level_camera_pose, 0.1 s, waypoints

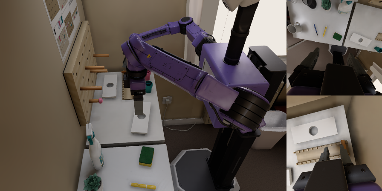R -149 854 1292, -42 91 -1, -3 0 100, 37. L -28 536 564, 0 100 0, -7 0 100, 94. Base. Camera 1723, -1 67 74, 100 2 0
R463714573458591499497500600037 L493634391500600500493500600094 B500500500

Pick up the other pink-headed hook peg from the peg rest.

R468726585458591499498500600037
